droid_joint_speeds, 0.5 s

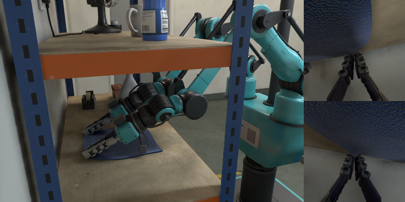R joints -25 58 130 -44 44 54, 838 65 819, 86 -14 -50, 16 99 0, 4. L joints 8 52 138 27 34 -32, 840 227 819, 86 -14 -50, 16 99 0, 4. Torso joints 24. Camera 834 921 1192, -26 -92 -31, -96 27 -2

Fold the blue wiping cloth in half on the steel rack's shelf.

[-0.09, -0.39, 0.12, -0.23, -0.01, 0.21, 1.00, 0.04, -0.40, 0.10, 0.19, -0.09, -0.18, 1.00, 0.001]
